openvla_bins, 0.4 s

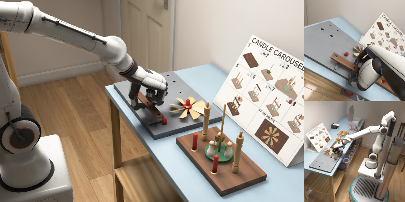R -11 26 1344, 0 85 52, 91 -22 35, 9, tips 24 45 154, 26 86 157, 9 64 89, -15 61 79, -32 60 72. Base. Camera 1609, 0 -85 -53

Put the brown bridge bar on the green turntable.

135 116 93 128 130 128 0 128 128 128 128 128 128 128 128 128 128 128 128 128 128 128 128 128 128
